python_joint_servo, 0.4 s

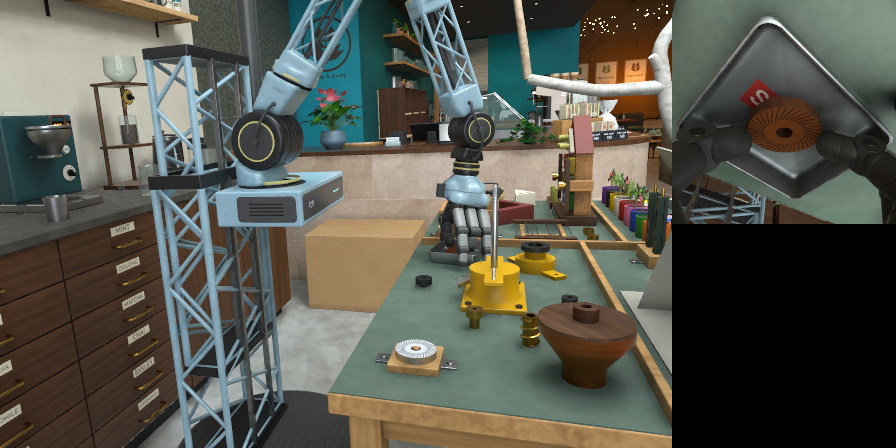R joints 2 29 14 132 -20 28 91, 488 68 24, -12 -6 -99, 47 -88 0, 47, tips 0 -36 160, 30 95 176, 0 34 161, -30 95 176. Torso joints 481. Camera 544 -1109 349, -28 94 -21, 96 27 -6
arm.servo_j([0.033, 0.510, 0.248, 2.308, -0.344, 0.494, 1.587])
arm.gripper.move(0.047)
arm.move_thumb(0.000, -0.036, 0.160)
arm.move_index(0.030, 0.095, 0.176)
arm.move_middle(0.000, 0.034, 0.161)
arm.move_ring(-0.030, 0.095, 0.176)
torso.move(0.481)

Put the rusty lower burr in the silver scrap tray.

arm.servo_j([0.033, 0.509, 0.248, 2.308, -0.343, 0.494, 1.587])
arm.gripper.move(0.049)
arm.move_thumb(0.000, -0.037, 0.161)
arm.move_index(0.030, 0.099, 0.175)
arm.move_middle(0.000, 0.035, 0.163)
arm.move_ring(-0.030, 0.098, 0.174)
